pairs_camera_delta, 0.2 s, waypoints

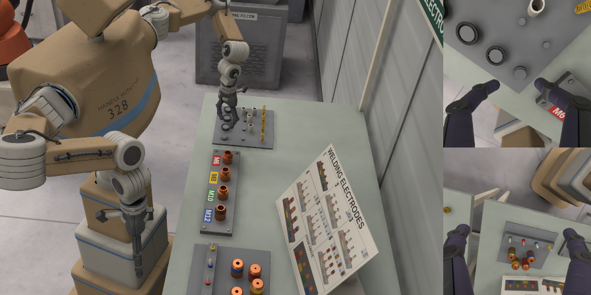R -202 243 1181, -3 75 66, -12 -66 74, 126, tips 0 -74 146, 0 74 147. L 19 -103 1871, -4 75 66, 60 54 -59, 48, tips 0 32 146, 0 -32 146. Base. Camera 1245, 4 -75 -66

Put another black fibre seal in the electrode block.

R: position x=+0 y=+0 z=+0 index index_x=+0 index_y=+0 index_z=+0 | L: position x=+1 y=-24 z=+39 rotation rx=+0.6 ry=+0.5 rz=+0.0 grip=-1 thumb thumb_x=+0 thumb_y=+0 thumb_z=+0 index index_x=+0 index_y=+1 index_z=+0 | base forward=+1 left=+0 turn_left=+0.0
